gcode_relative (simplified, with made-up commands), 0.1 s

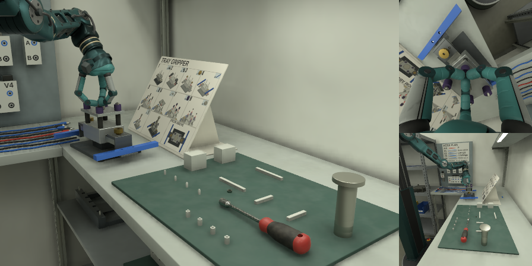R 463 326 149, 0 1 -100, -43 90 0, 5, tips 0 -10 136, 10 6 136, -10 5 136. Base. Camera 112 -756 361, 52 81 -26, 84 -54 0

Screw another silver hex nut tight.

G91 G1 X0.0 Y0.0 Z0.0 A0.1 B0.0 C-7.0 S0.5
